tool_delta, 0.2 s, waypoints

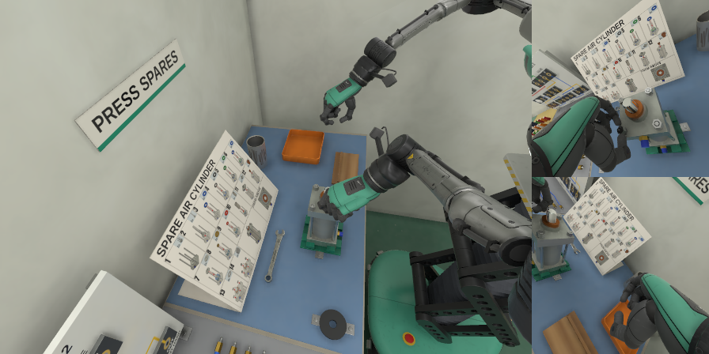R 173 500 657, 0 100 -1, -98 0 -18, 8, tips 17 30 106, 18 64 108, 6 44 74, -10 40 66, -21 39 60. L 129 542 355, 0 100 1, 100 0 7, 7, tips 17 -31 106, 19 -62 108, 6 -43 65, -9 -40 58, -21 -39 53. Base. Camera 729, -7 74 67, 100 10 0

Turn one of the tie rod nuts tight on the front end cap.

R500500500500500500499t500500500i500500500m500499500r500500500l500500499 L500501500500499453501t500500500i499499500m500500506r499500502l500500503 B500500500
